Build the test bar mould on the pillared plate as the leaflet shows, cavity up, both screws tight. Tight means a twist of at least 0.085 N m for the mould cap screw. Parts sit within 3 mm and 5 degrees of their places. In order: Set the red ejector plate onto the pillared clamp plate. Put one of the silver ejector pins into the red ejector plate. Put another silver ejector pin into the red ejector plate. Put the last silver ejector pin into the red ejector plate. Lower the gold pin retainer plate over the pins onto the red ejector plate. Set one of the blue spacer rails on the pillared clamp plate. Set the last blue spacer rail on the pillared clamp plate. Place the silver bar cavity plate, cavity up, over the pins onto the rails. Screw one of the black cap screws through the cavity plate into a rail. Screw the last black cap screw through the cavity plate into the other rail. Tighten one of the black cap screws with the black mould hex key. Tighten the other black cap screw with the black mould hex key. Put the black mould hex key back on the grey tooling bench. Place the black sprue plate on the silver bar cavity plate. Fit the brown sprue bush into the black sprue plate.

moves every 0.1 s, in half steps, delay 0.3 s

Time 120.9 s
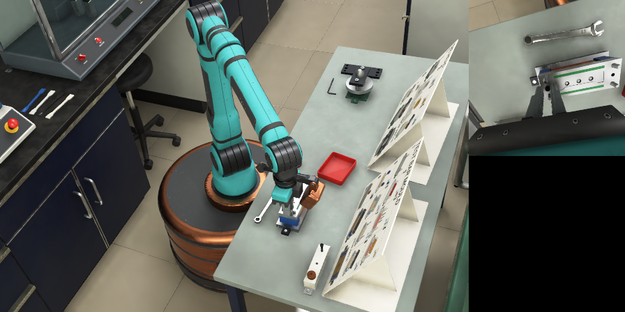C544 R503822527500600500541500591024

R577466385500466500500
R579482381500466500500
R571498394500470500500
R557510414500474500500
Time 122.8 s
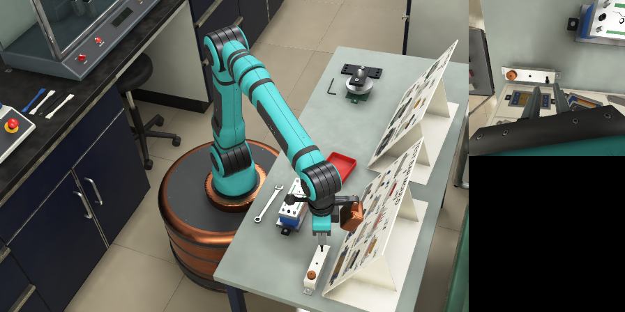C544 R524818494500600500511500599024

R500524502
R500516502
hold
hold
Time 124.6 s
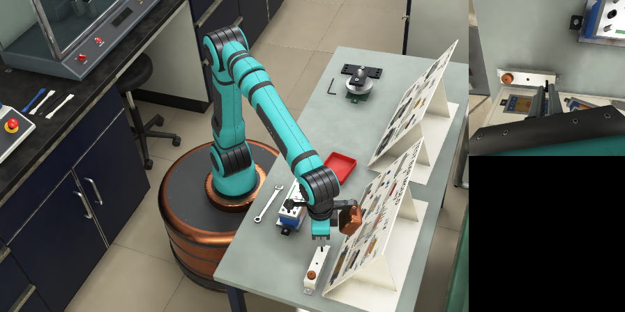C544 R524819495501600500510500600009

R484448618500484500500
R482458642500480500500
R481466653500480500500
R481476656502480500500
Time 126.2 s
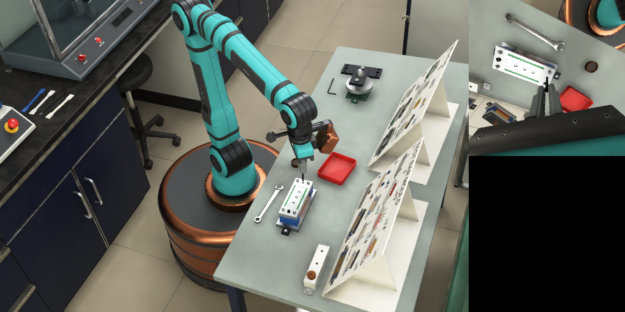C544 R516810555500600500481500598009

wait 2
R498500500
R496504499
R496508499
R498510500
R500514502
R500516502
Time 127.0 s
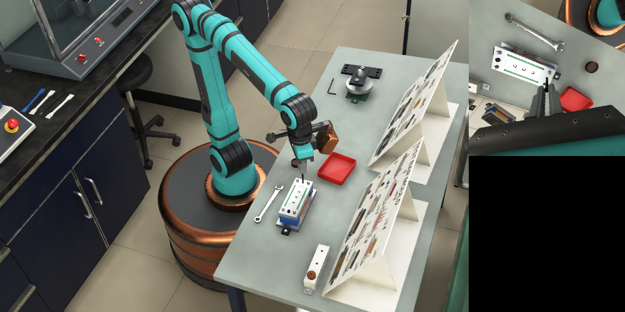C544 R516811555500600500481500598009

R500522502
R498526502
R498532502
R498532502
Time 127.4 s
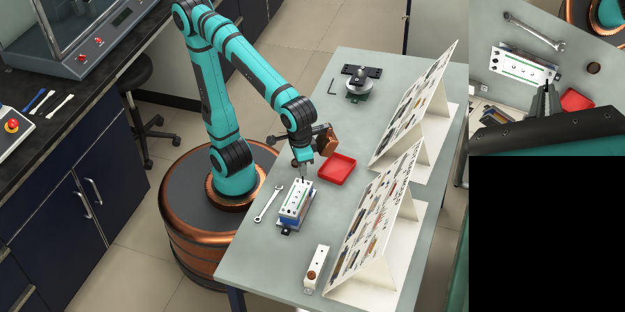C544 R516814555501600500481501598009

R500532502
R500530502
R500526502
R500516502
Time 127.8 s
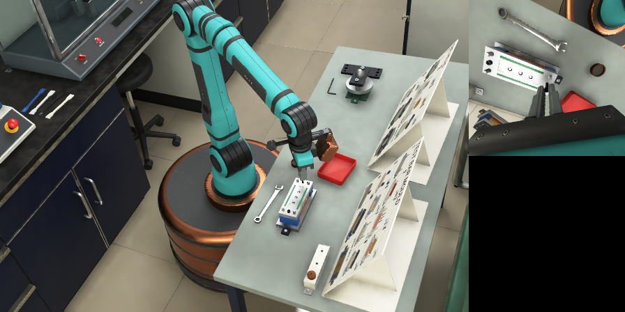C544 R516819555500600500481500598009

hold
hold
R500500502
hold
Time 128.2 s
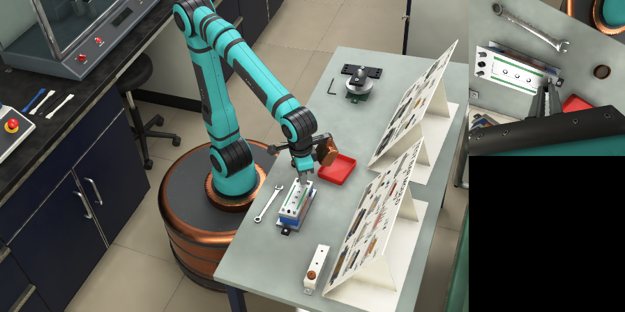C544 R516823555500600500481500598009

hold
R500500502500534500500
R500500502500568500500
R500500502500596500500
R498500500500600500500
R498500500500574500500
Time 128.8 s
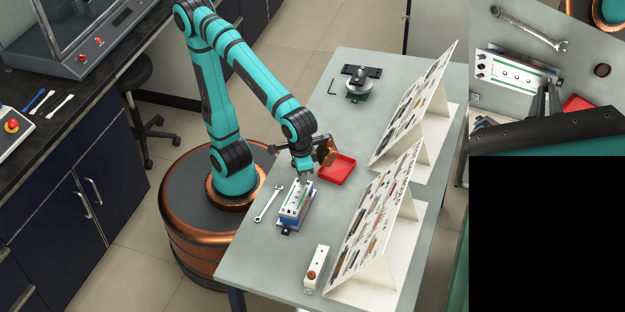C544 R516823555500600500496500600009

R498500500500542500510
R498500501500516500506
hold
hold
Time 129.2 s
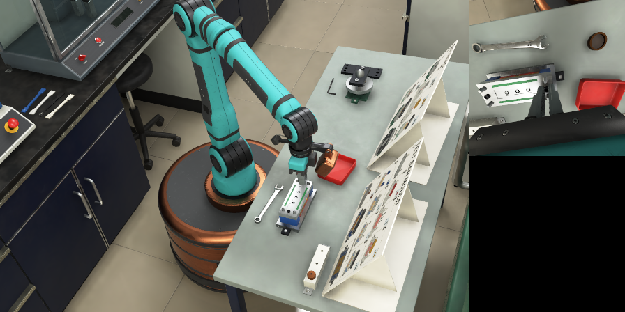C544 R516823555500600500540500592017

R499498503
R492500506
R484504509502500499500
R479504503
R484502494
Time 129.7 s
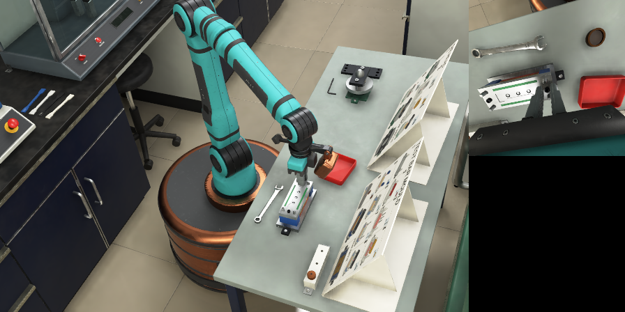C544 R515823555500600500542500591015

R508500483
R528498480
R536498492
R527498512
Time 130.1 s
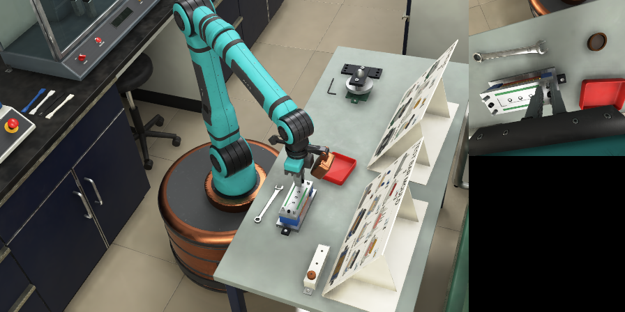C544 R513824555501600501541499591016

R499498527
R472496530
R463496510
R470496492
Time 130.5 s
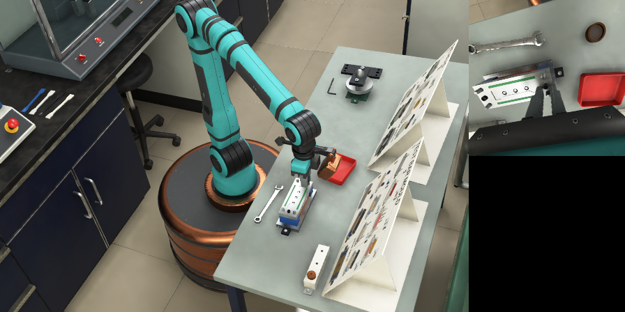C544 R518824555500600501541499591017

R500498476
R528500474
R538500492
R527500512
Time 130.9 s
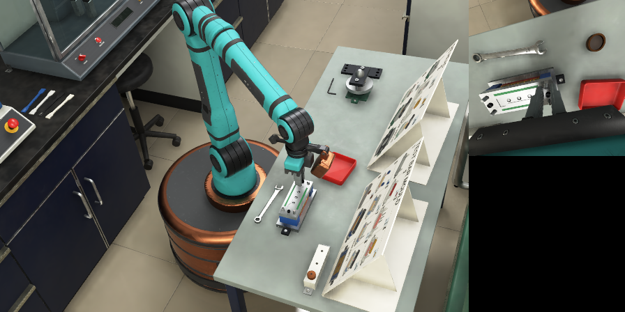C544 R513824555501600501541499591017

R497496528
R470496531
R461496511
R472498491
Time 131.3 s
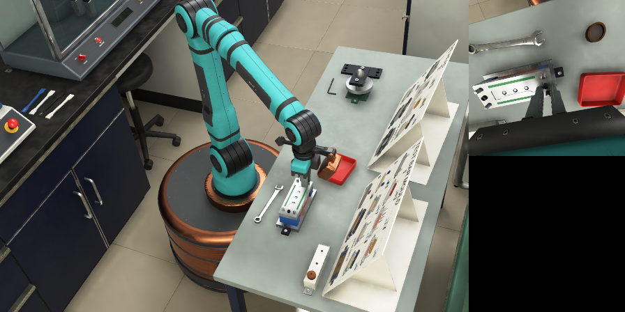C544 R518824555500600501541499591017

R500498476
R528498474
R536498492
R527498512
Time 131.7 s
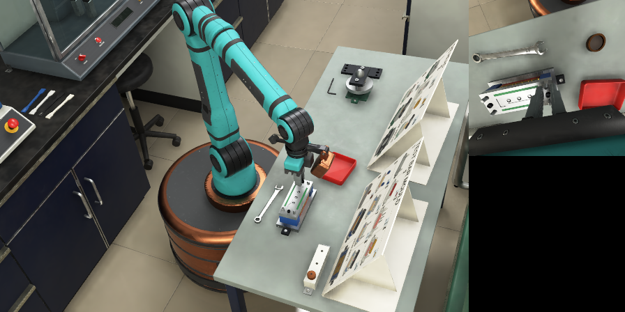C544 R513824555501600501541499591017

R499498527
R472496530
R461498511
R470498492
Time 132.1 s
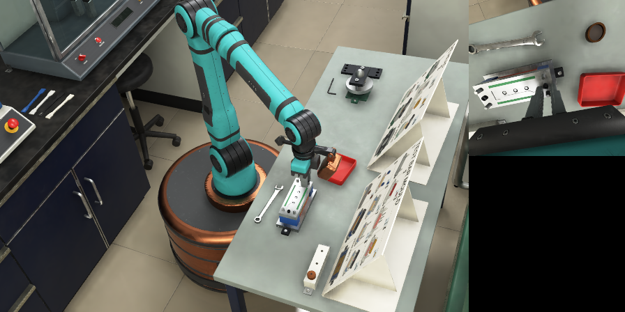C544 R518824555500600501541499591017

R501498478
R528498474
R538498492
R527500512
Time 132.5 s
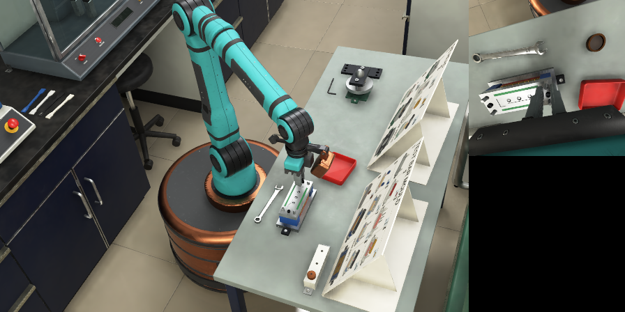C544 R513824555501600501541499591016

R497498528
R470498531
R461496511
R470498492
